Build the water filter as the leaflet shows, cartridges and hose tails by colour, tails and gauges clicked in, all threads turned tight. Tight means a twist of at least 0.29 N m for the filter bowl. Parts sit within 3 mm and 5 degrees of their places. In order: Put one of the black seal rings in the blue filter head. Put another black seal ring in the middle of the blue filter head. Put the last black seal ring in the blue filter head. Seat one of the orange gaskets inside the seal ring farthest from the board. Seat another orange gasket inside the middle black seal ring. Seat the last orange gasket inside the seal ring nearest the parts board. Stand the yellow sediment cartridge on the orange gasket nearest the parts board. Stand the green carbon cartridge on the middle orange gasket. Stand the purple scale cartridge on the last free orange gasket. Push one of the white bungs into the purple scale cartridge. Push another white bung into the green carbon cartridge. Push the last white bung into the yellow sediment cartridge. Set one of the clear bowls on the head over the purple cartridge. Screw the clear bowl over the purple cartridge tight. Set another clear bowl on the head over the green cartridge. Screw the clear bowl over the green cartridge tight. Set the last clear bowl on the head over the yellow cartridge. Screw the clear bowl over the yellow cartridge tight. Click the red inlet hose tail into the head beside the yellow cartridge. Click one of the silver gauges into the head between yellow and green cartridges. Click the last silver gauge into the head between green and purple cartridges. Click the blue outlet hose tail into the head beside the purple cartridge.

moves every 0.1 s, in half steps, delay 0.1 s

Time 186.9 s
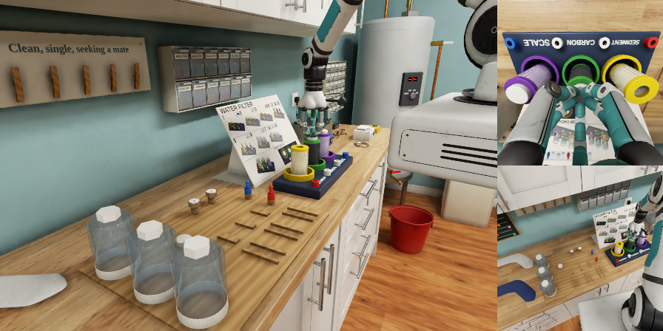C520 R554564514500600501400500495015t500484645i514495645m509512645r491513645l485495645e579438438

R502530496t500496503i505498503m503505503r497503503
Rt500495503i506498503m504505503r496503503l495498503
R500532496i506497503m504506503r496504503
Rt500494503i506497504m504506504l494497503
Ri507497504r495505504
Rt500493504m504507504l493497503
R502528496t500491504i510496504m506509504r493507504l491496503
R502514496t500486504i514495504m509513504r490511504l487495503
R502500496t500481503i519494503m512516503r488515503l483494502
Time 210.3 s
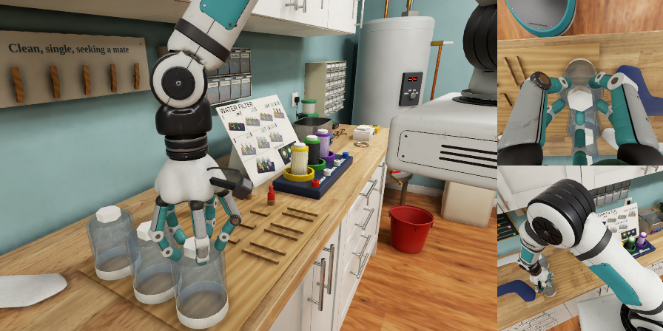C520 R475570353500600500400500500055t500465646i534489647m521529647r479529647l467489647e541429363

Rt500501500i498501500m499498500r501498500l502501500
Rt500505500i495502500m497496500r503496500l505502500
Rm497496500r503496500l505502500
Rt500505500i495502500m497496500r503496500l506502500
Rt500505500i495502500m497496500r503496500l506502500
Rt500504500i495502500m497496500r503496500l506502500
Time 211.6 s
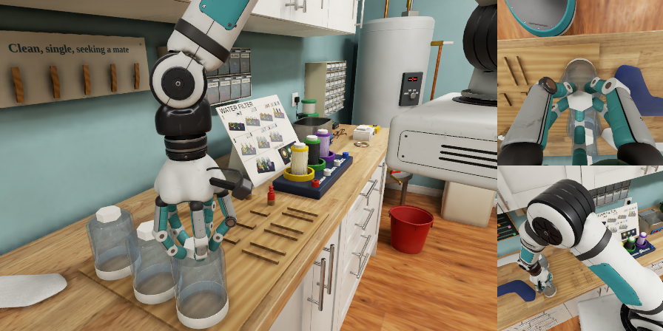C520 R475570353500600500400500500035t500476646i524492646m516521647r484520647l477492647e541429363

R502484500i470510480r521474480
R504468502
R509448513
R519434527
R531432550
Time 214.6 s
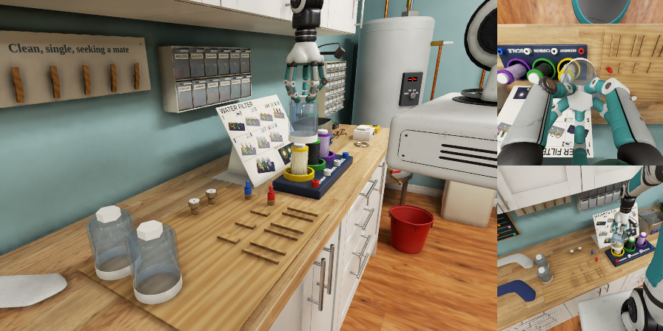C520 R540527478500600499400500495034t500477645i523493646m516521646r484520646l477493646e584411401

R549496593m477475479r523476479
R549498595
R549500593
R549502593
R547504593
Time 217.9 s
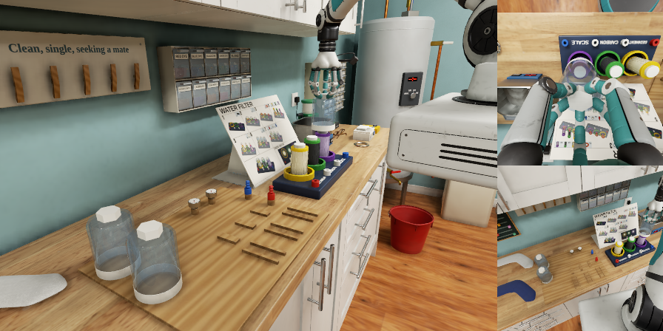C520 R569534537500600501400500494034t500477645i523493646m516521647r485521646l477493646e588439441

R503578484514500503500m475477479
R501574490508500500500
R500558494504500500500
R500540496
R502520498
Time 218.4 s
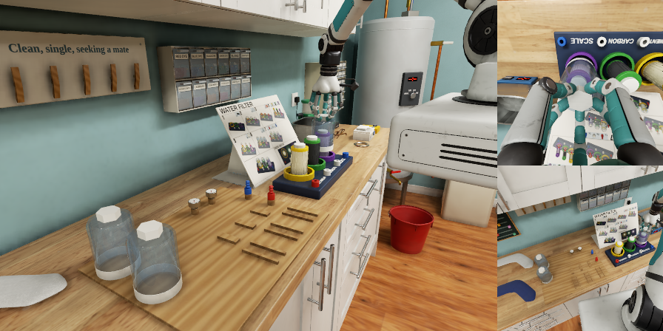C520 R569554534498599510400499494034t500477645i523493646m516521647r485521646l477493646e588440442

R502510496
R502502496
R500500496
R500498494
R500496492
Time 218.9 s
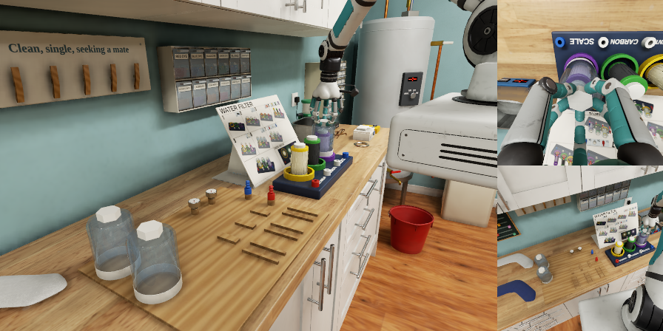C520 R570558534498599510400499494034t500477645i523493646m516521647r485521646l477493646e588442443

R502496492
hold
R500498496498500500500
R500498500496500500500
R500500502496500500500
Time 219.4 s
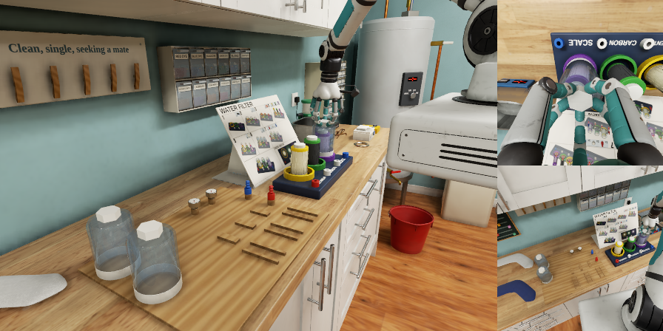C520 R570558534498599510400499494034t500477645i523493646m516521647r485521646l477493646e588441443

R500500504494500498500
R500498504494500498500
R498498504494500500500
R500498504494500500500
R500500504494500500500
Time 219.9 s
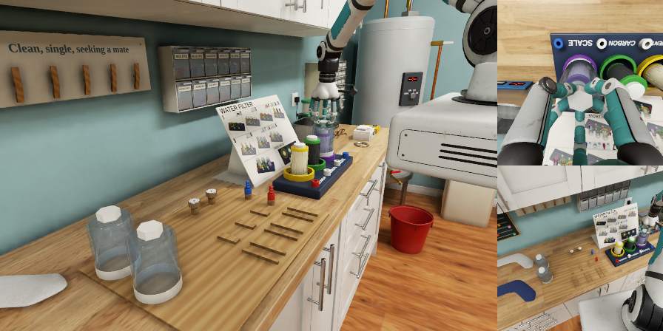C520 R569559535499600505400500494034t500477645i523493646m516521647r485521646l477493646e587445445

R500500504494500500500
R498500502
R498500500496500500500i472510482m475477479r525477479
hold
R496500500
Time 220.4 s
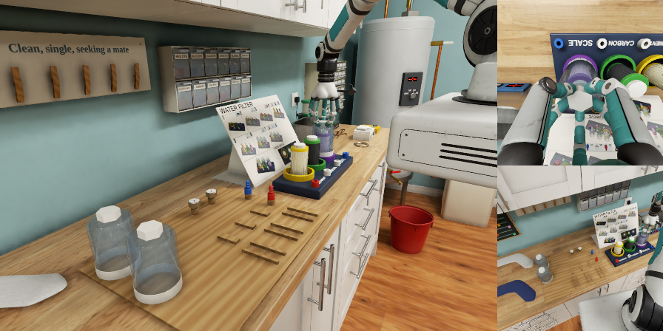C520 R569559537500600500400500494034t500477645i523493646m516521646r484521647l477493647e587449448

hold
hold
R498500500500526500500t500518490i472509482l529512481
R498500498500556500500
R498500498500580500500t500517491i473509483m475478480r524478480l528512482
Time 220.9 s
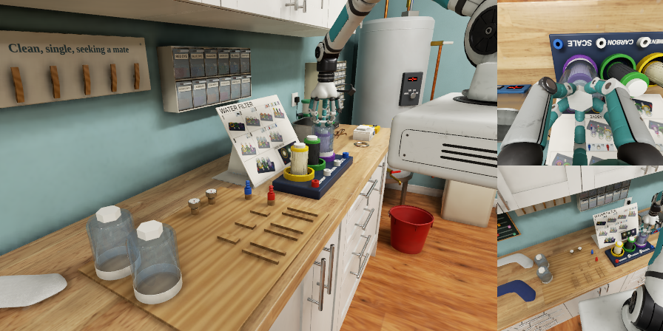C520 R569559537500600500400500502034t500477645i523493646m516521646r485521646l477493646e587450448

R498500500500596500500
R498500500500604500500
R498500500500606500500
R498500500500604500500
R498500500500604500500t500517491i474510484m475479481r524479481
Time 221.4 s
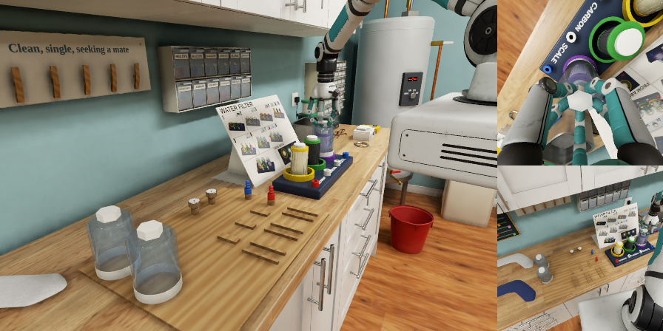C520 R569559537500600500437500578034t500476646i523492646m516521646r485520646l477493647e587450448

R498500500500606502500
R498500500500606502500
R498498500500604500500
R498498498500604500500
R498498498502606500500
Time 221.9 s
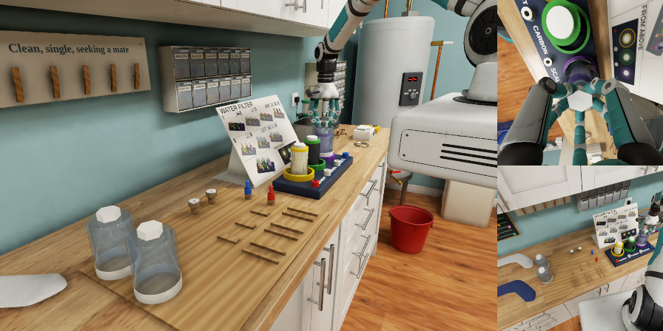C520 R569559537500600499529500596035t500476646i523492646m516521646r485521646l477493647e587450448

R500498498502606500500
R500498498500604502500
R500498498500604502500
R500498498500604500500t500516491l528511482
R500498498500604500500
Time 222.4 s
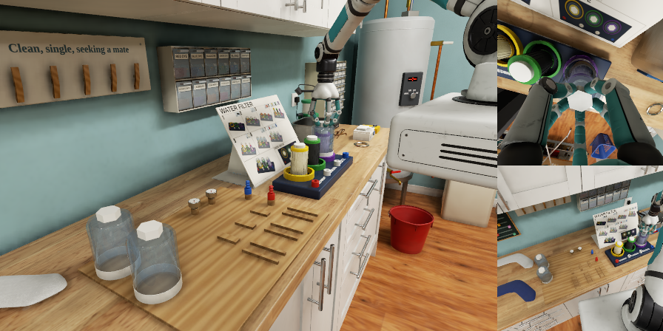C520 R569560537500600500596500528035t500477646i523493646m516521647r485521647l477493647e587450448

R500498498500604500500
R500498498502604500500
R500498498502604500500
R500498498500600500500
R500498496500586500500
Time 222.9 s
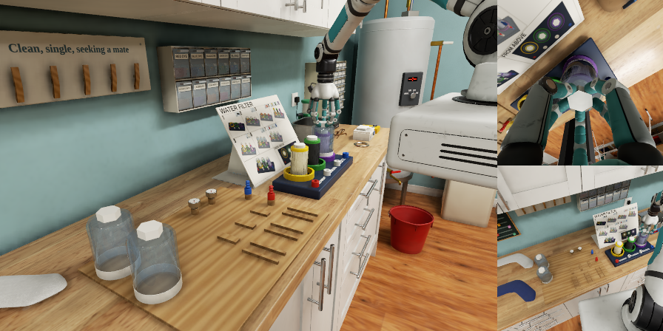C520 R569560537500600500577500436035t500477645i523493646m516521647r485521647l477493647e587450448

R500498496502566500500
R500496496502538500500
hold
hold
R500496496500500500500
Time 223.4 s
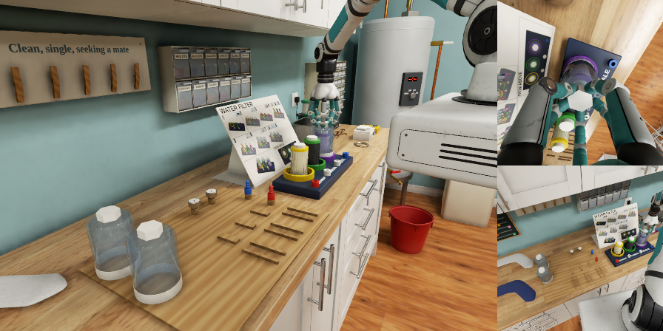C520 R569560537500600500536500407035t500477645i523493646m516521647r485521647l477493647e587450448

Ri475510484m474480480
R500498496t500512494i480508489m483482487r519483486l521508488
R500494496t500504498i493503497m493494496r507494496l508503497
R500492496t500499500i500499500m500500501r500500501l499500500
R500490496m500501500r500501500
R502488496i500500499
R500488496t500500499i500500499r500501499l500500499
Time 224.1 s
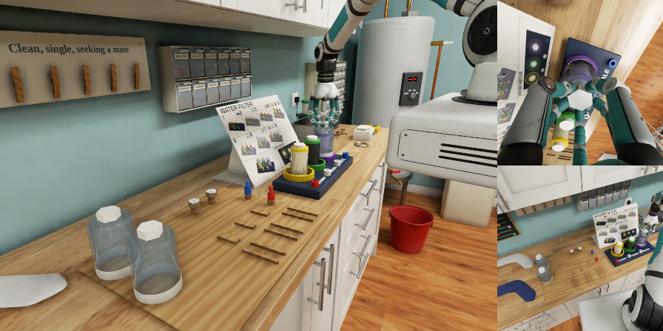C520 R569559537500600500536500407039t500474646i525491647m518523648r483522648l475492647e587449448

R500488496500496500500t500498499i502500499m501502499r499502499l498500499
R500492496500474500500t500493500i507499500m503505499r496505499l492498499
R500496498500448500500t500491501i508498500m504506499l491497500
R500500498500422500500t500494501i506498500m502504500l494498500
R500500498500406500500i502499500m501501500
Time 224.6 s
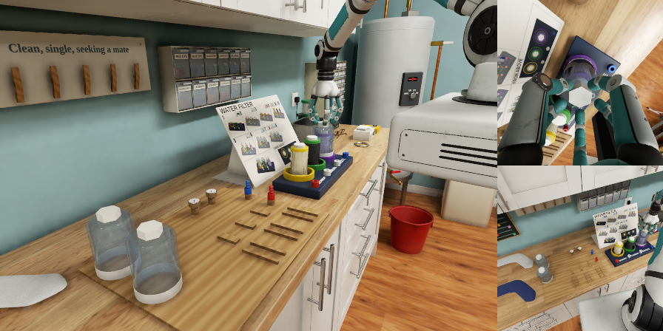C520 R569558537500600500560500420051t500467646i532490646m520528646r480527646l468490646e587449447

R502498498500400500500
R502498496500398500500
R500498496500396502500
R500498498500396502500
R502498498500398500500
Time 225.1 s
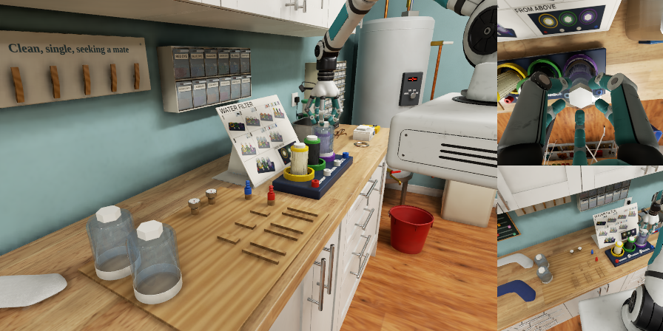C520 R569558537500600500600500504053t500466646i533490646m521528646r479528646l467490646e587449447

R502498498500398500500
R500498496500398500500
R500498496502398500500
R500498498500398500500
R500498498500398500500
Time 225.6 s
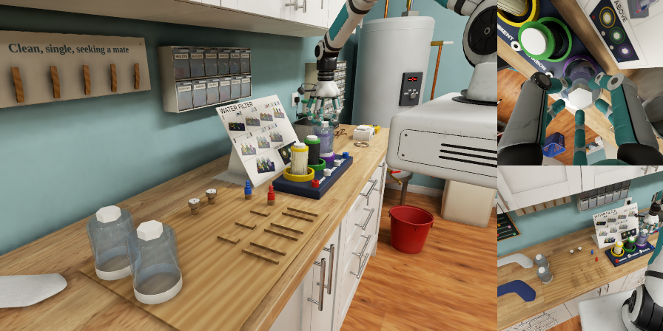C520 R569558536500600500553500585053t500466646i533490646m521528646r479528646l467490646e587448447

R500498498500398500500
R500498496500398500500
R500498496500396500500
R500498498500396500500
R502498498500398500500
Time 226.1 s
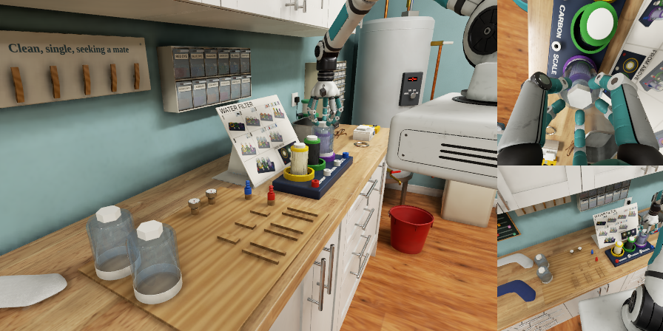C520 R569558536500600500460500591053t500466646i533490646m521528646r479528646l467490646e587449447

R502498498500398500500
R500498498500398500500
R500498496500398500500
R500498496500398500500
R500498498500398500500
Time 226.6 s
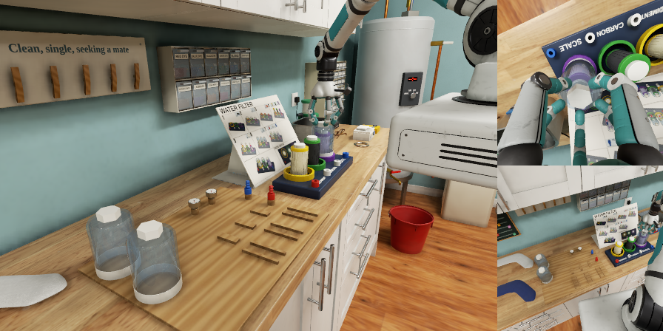C520 R569558537500600500402500518053t500466646i533490646m521528646r479528646l467490646e587449447

R500498498502398500500
R500498498502396500500
R502498496500396500500
R502498496500398500500
R500498498500398500500
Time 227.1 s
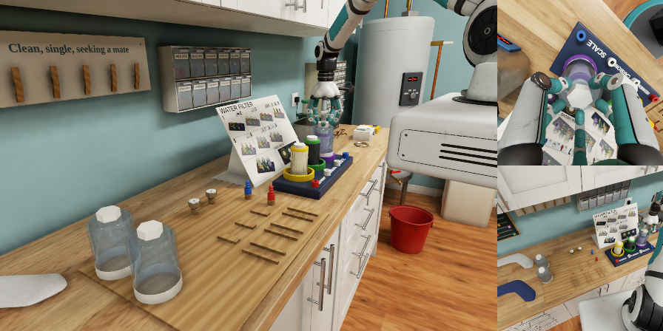C520 R569558537500600500430500429053t500466646i533490646m521528646r479528646l467490646e587449447

R500498498500400500500
R500498496500414500500
R500498496500436500500
R500498498502464500500
hold
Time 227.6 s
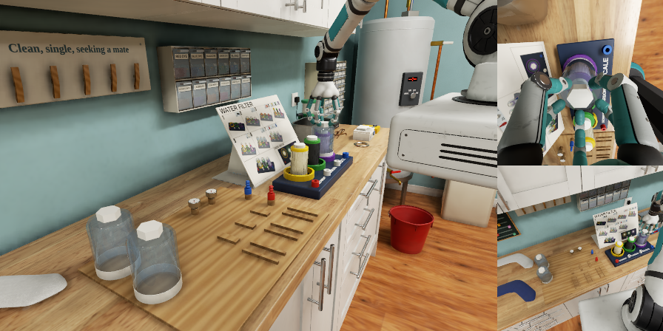C520 R569559537500600500499500400053t500466646i533490646m521528646r479528646l467490646e587449448

R502496498500498500500
hold
R500498496
Rt500501500i499500500m499499500r501500500l501500500
R500500498t500505500i496501500m497497500r503497500l504501500
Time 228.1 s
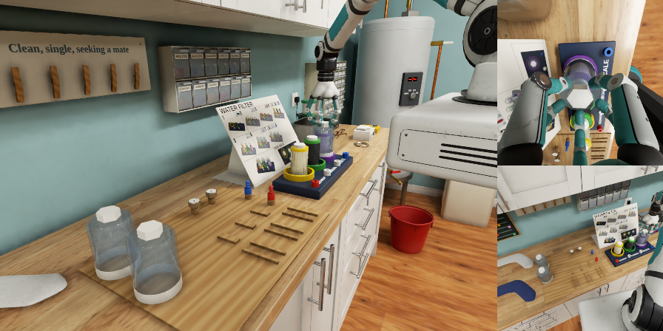C520 R569558537500600500502500400053t500466646i533490646m521528646r479528646l467490646e587449447

Rm497497500
R500502498t500505500i496501500m497497500r502497500l504501500
Rt500505500i496501500m497496500r502496500l504501500
R500500496t500505500i496501500r502497500l504501500
R502500496500504500500t500505500i496501500m497496500r503497500l504501500
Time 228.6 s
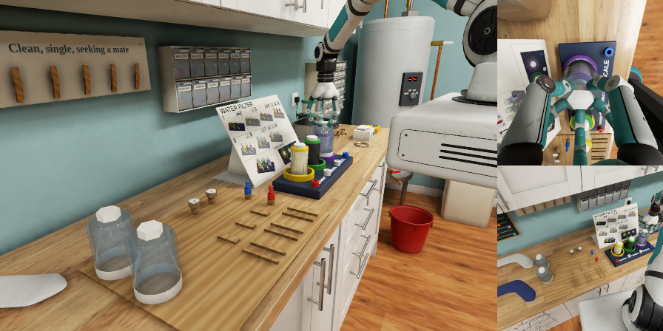C520 R569559537500600500501500400041t500472647i528491647m517523646r483524646l472491646e587449448

R502500496500526500500t500499500i501500500m497496500r503497500l504501500
R500500496500552500500i501500500m500499500r503497500l504501500
R500500496500578500500r503496500l505501500
R500500496500594500500t500507497i492503497m495494497r503496497l506502497
R502500496500602500500t500516493i481506491m488485491r508487492l516505491
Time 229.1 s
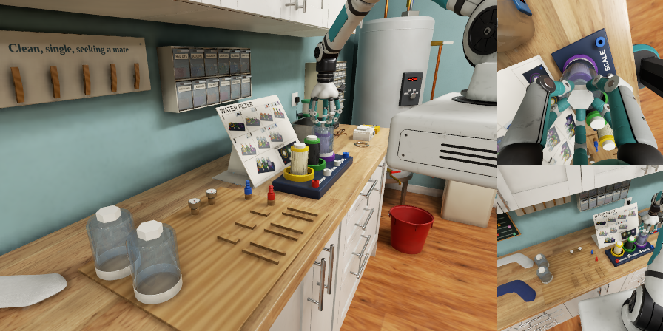C520 R569559537500600500457500410038t500471647i528491647m516521647r486520647l476492647e587449448

R502500496500604500500t500523488i472509484m483477484r513479485l525508484
R502498496500602500500t500524488i472508484m483476483r515478484l527508483
R502498496500602500500t500523488m485476483
R500498496500604500500i473506484
R500498496500604500500t500522489i473505485m486475483
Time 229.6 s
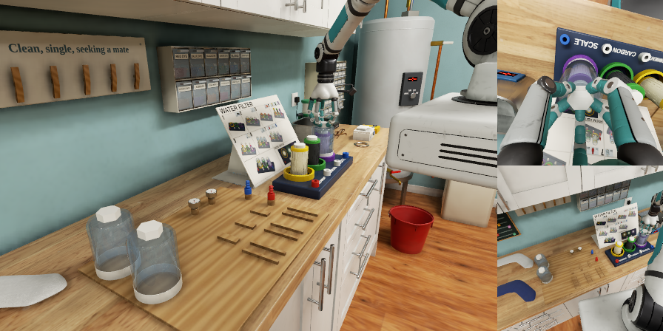C520 R569560537500600500401500485033t500474646i525494646m513520646r486519645l477493646e587450448

R500498496500602500500
R500498496500602500500
R500498494500602500500
R500498494500602500500
R500498496500604500500i472504485m486475483
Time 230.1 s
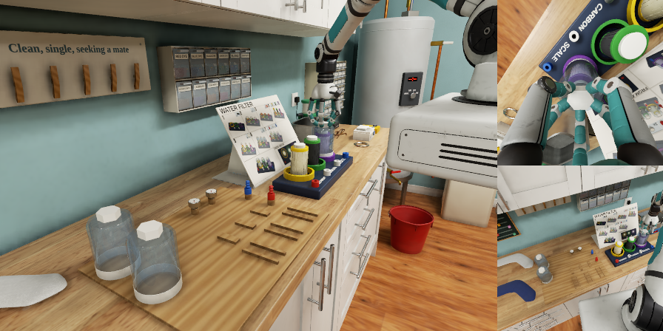C520 R569560537500600500432500573033t500474646i525493646m514520646r486519645l477493646e587450448

R500498496502604500500
R498498496502602500500
R498498496500602502500
R498498496500604502500
R498498496500604500500
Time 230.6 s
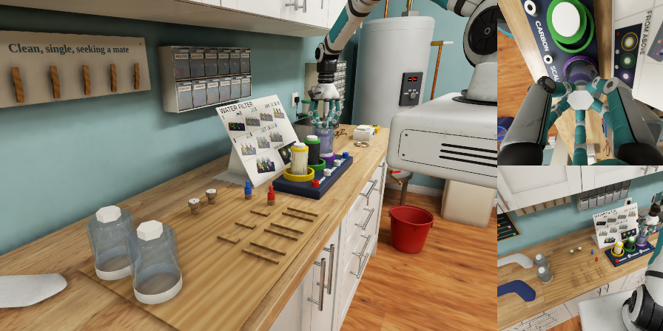C520 R570560537499600499522501598033t500474646i526493646m514520646r487519645l478493646e587450448

R498496496500602498500
R498496498502602498500t500522488i472503484m487474483r514479485
R498498498502602500500
R498496498500602500500
R498496498500604500500
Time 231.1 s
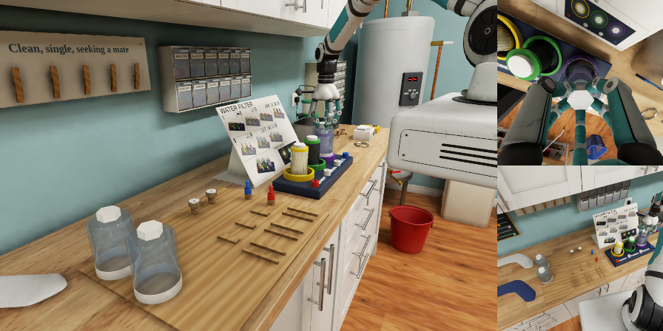C520 R570560536500600500593500537033t500474646i526492646m515520646r487519645l478493646e587450448

R498496498502604500500
R498496498502602500500
R500496500500602500500
R500496500500604500500
R500496500500600500500i471503484r513479486
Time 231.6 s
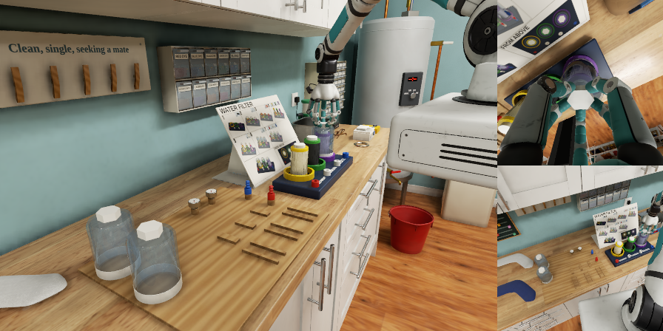C520 R569560536500600500582500443033t500474646i526492646m515520646r487519645l478493646e587450448

R500496498500584500500
R500496498500566500500
R502496498500538500500t500520490i474502486m489477486r510482489l523506486
Rt500516492i478501490m492482490r507486492l518505490
hold
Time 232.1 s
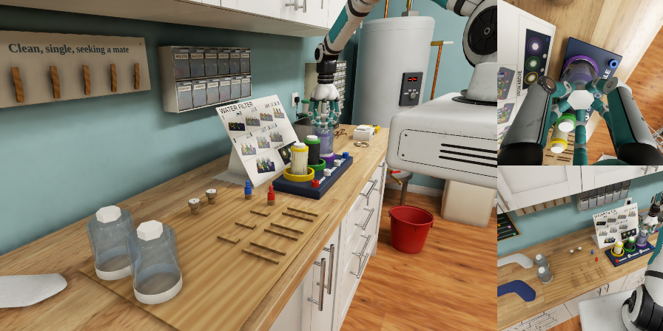C520 R569560536500600500536500407033t500474647i526492646m515519646r487519645l478493646e587449448

Rt500517492
Rt500515493i483502492m493485492r506489494l515504492
Rt500505498i494500498m498495498r502496498l505501498
R502494498t500499500i501500500m501500500r500501500l499500500
R502490498
R502490498m501500500r500501500
R502490498t500500499i500499499m500500499l500500499
R500490498500496500500t500498499i502499499m501502499r498502499l498499499
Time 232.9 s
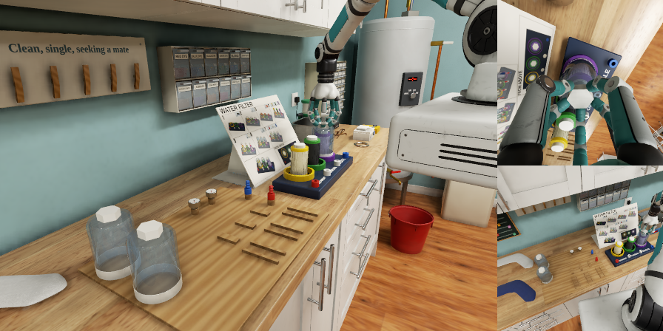C520 R569560536500600500537500407038t500471647i528492647m516521647r486521646l475492646e587449448

R500492498500474500500t500494500i506498500m504507500r495506500l493497500
R500496498500446500500r494507500l492497500
R500500496500420500500t500497500i503499501r496505501l494498501
R500500496500402500500
R500498496500396500500
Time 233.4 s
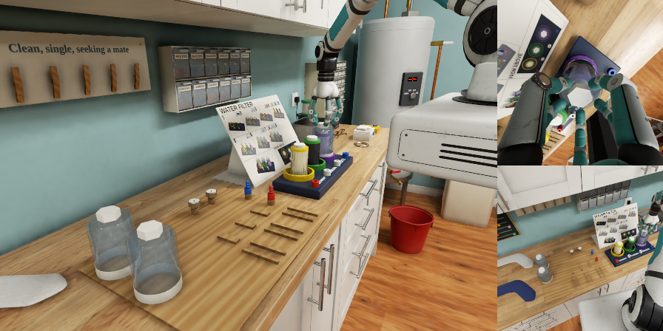C520 R569559537500600500568500427052t500465647i533490646m520527646r481527646l468490646e587449447

R502498496500396500500
R502498498500396500500
R500498498500396500500
R500498498500396500500
R500500496500396500500
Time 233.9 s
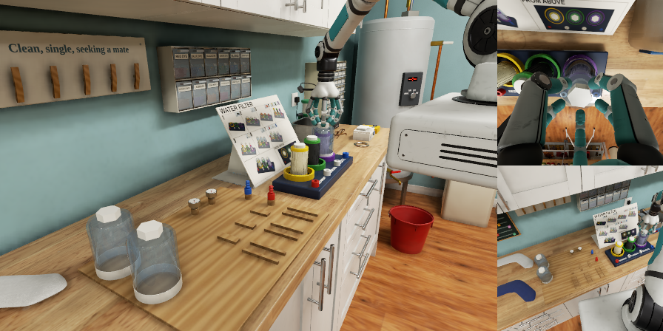C520 R569559537500600500599500517053t500466647i533490647m520528647r480528646l467489647e587449448

R500498496500396500500
R500498496500396500500
R500498498500396500500
R502498498500394500500
R502498498500394500500
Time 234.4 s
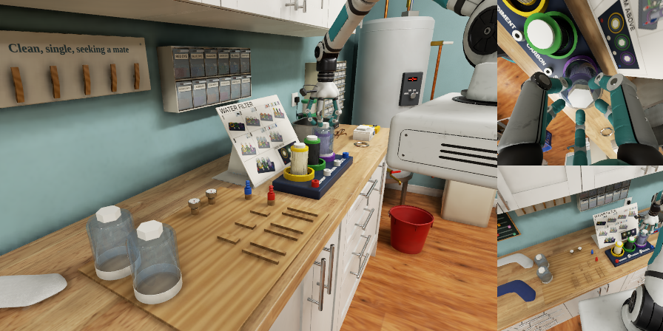C520 R569559536500600500540500592053t500466647i533490647m520528647r480528646l467489647e587449448

R500498498500396500500
R500498498500396500500
R500498496500396500500
R500498496500396500500
R500498498500396500500
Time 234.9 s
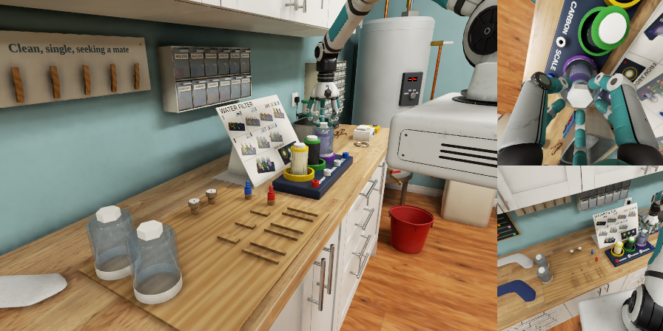C520 R569559537500600500445500583053t500466647i533490647m520528647r480528646l467489647e587449448

R500498498500396500500
R502498496500396500500
R502498496500396500500
R500498498500396500500
R500498498500394500500
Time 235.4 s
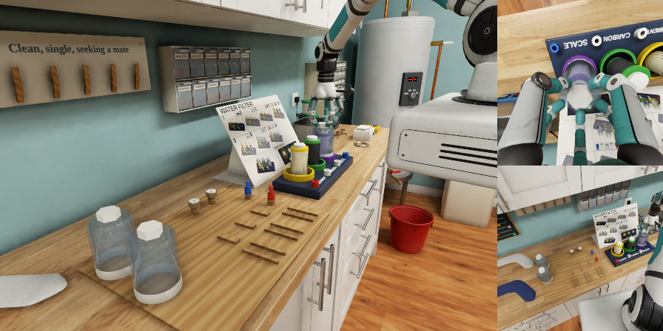C520 R569559536500600500400500500053t500466647i533490647m520528647r480528646l467489647e587449448

R500498498500394500500
R500498496500396500500
R500498496500396500500
R500498498502396500500
R500498498502408502500
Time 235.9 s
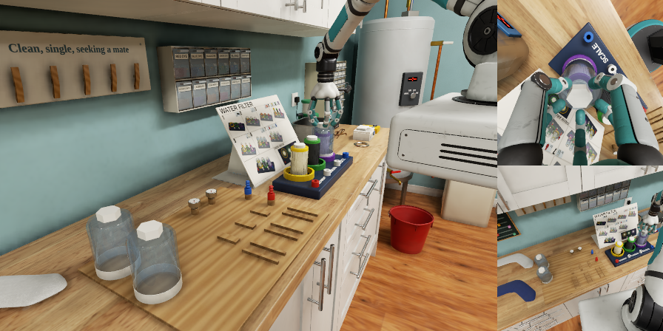C520 R569559536500600500446500416053t500466647i533490647m520528647r480528646l467489647e587449448

R502498496500424500500
R502498498500452500500
R500498498500480500500
hold
hold
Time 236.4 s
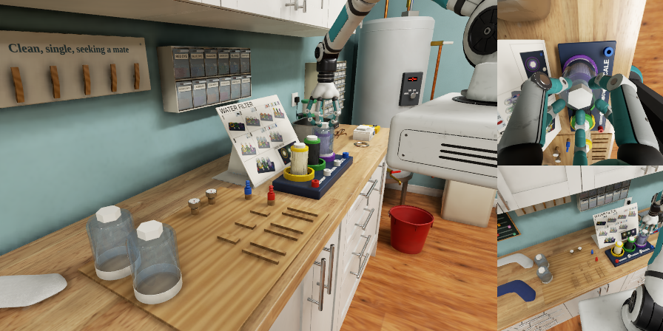C520 R569559537500600500501500400053t500466647i533490647m520528647r480528646l467489647e587449448

Rt500502500i497500500m499498500r501498500l503501500
R500500498t500505500i495501500m497496500r502496500l505501500
R500502498i495501500
Rt500505500i495502500m497496500r502496500l505502500
R500500498t500505500i495502500m497496500r503497500l505502500
R500500496500504500500t500505500i495502500m497496500r503497500l505502500
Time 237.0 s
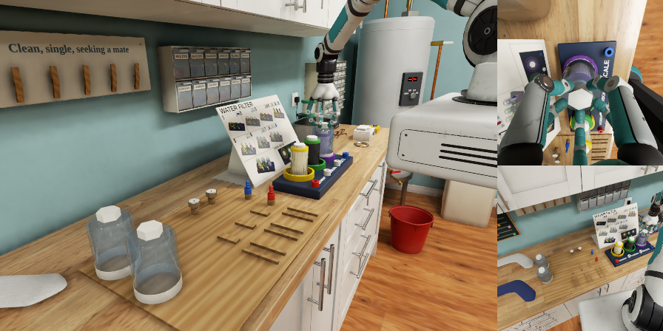C520 R569560537500600500501500400043t500471647i528491647m518524647r482524646l472491647e587450448

R502500496500526500500t500505500i494502500m497496500r503497500l501500500
R502500496500552500500t500501500i498501499m499499500r500499500l502501499
R502500496500578500500t500508496i488505494m492490495r506490495l513504494
R500500496500596500500t500516491i478508486m486482487r513481487l525507486
R500500496500602500500t500521488i471510481m482476482r517475482l531509481
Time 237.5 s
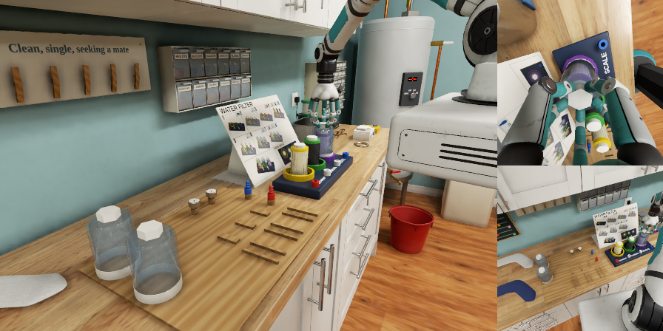C520 R569560537500600500465500406037t500474647i524492647m515521647r484523647l474492647e587450448

R500498496500602500500i473510482m483478483
R500498498500602500500r515476484l529509482
R500498498500602500500i474510483
R500498496500604500500
R500498496500604500500
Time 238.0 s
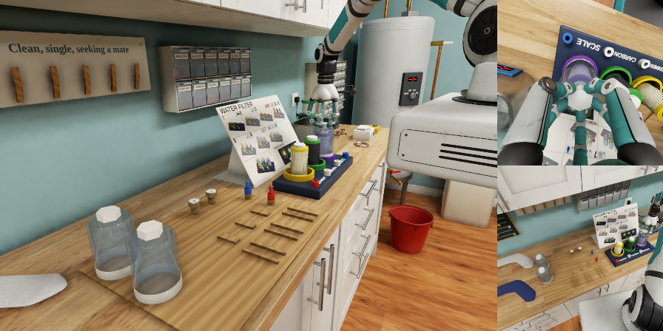C520 R569561537500600500403500475034t500476646i522492646m515520646r485522646l475492646e587450448

R500498498500602500500
R500496498500602500500
R500496498500602500500
R500498498500604500500m483478483r514475483
R500496496500604500500
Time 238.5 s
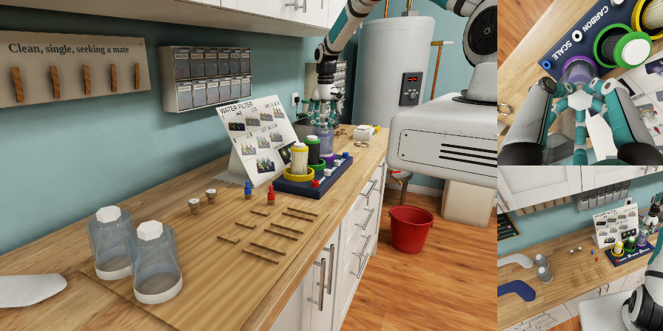C520 R569561537500600500425500566034t500476646i522492646m515520646r485522646l475492646e587450448

R500496496500602500500
R500496498500602500500
R502496496500604500500l528510482
R502496496502604500500
R502496496502602500500
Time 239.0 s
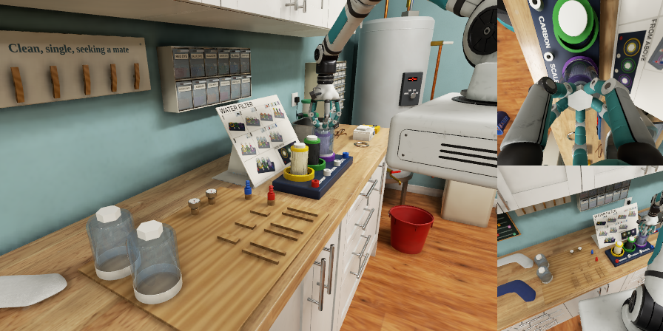C520 R569561537500600500513500599034t500476646i522493646m514520646r485522646l475492646e587450448

R500496496500602500500
R500496496500602502500
R500496496500604500500
R500496496500604500500i474510484r513474484l528510483
R500496496500602500500
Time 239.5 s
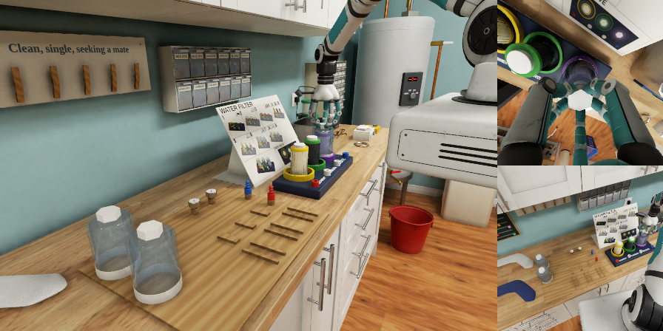C520 R569561537500600500589500545034t500476646i522493646m514520646r485522646l475492646e587450448

R500496496500602500500
R500496496500602500500
R500496496502604500500
R500496496502604500500
R500496496500600500500
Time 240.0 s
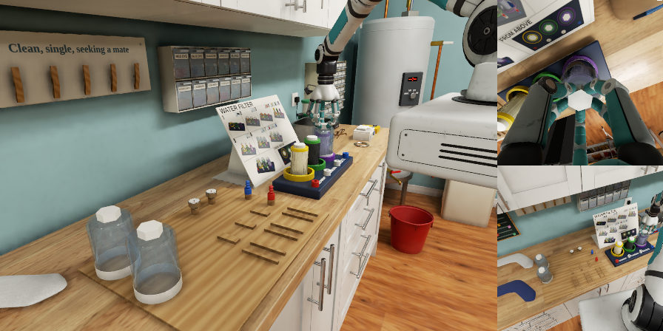C520 R569561537500600500587500451034t500476646i522493646m514520646r485522646l475492646e587450448

R500496496500586500500m482479483r513474483l528511482
R500496496500566500500
R500496496500536500500
R500496496500512500500
hold
